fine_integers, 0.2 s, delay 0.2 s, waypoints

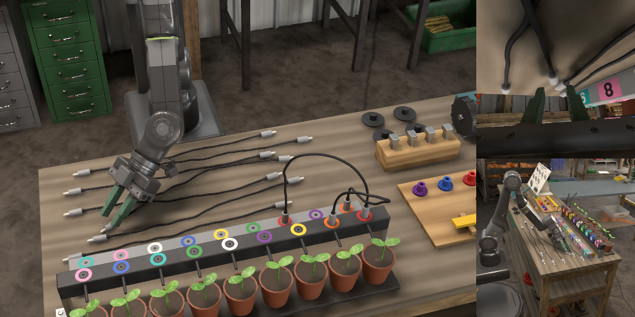R 541 -218 37, 36 -65 -67, 88 48 0, 30. Base. Camera 1504 -178 1056, -71 18 -68, 26 97 -1
54141,-21825,3667,12047,20333,-5362,3022,0,0,0

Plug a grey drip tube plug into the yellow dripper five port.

53939,-21819,1604,12046,20341,-5367,3022,-42,-31,1
